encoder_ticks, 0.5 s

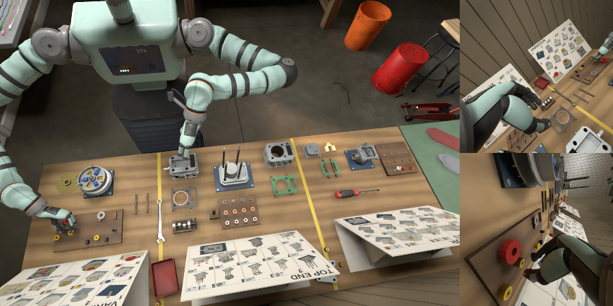R joints 50 68 -69 80 -47 28 46, 566 -315 47, 65 -1 -76, 1 100 0, 9, tips 13 24 105, 13 55 105, 5 37 62. L joints 65 72 -45 137 92 -87 102, 407 134 279, -5 -26 -97, -98 17 0, 30, tips 13 -18 105, 18 -61 105, 4 -60 105. Torso joints 278. Base. Camera 775 202 965, -43 10 -89, 14 99 5
2616,2819,1261,2953,1512,2365,2570,9,13,24,105,13,55,105,5,37,62,2788,2870,1542,3610,3094,1054,3204,30,13,-18,105,18,-61,105,4,-60,105,278,0,0,2048

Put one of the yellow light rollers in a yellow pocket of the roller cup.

2600,2799,1271,2930,1516,2368,2545,15,13,20,105,13,59,105,5,37,63,2789,2870,1542,3610,3094,1054,3204,30,13,-18,105,18,-60,105,4,-61,105,278,0,0,2048
